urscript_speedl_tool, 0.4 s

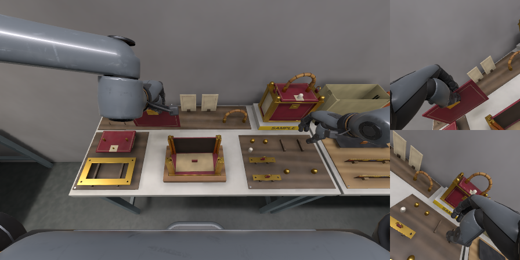R 400 476 315, 0 100 0, -1 0 100, 32, tips 17 22 123, 26 71 125, 6 71 124, -13 40 66. L -111 373 347, 0 98 19, -2 19 -98, 0, tips 16 -40 124, 24 -55 125, 6 -56 124, -13 -42 57. Base. Head 0 55. Camera 1404, 0 82 57, 100 0 0

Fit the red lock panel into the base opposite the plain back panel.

speedl(in_tool([0.000, 0.000, 0.000, 0.00, 0.00, 0.00]), a=5) # right
rq_move(168) # right
set_thumb([0.000, 0.000, 0.000]) # right
set_index([0.000, 0.000, 0.000]) # right
set_middle([0.000, 0.000, 0.000]) # right
set_ring([0.000, 0.000, 0.000]) # right
speedl(in_tool([0.186, 0.141, -0.096, -0.08, 0.01, 0.01]), a=5) # left
rq_move(255) # left
set_thumb([0.000, 0.000, 0.000]) # left
set_index([0.000, 0.000, 0.000]) # left
set_middle([0.000, 0.000, 0.000]) # left
set_ring([0.000, 0.000, 0.000]) # left
set_base([0.000, 0.000, 0.000])
set_head([0.00, 0.00])
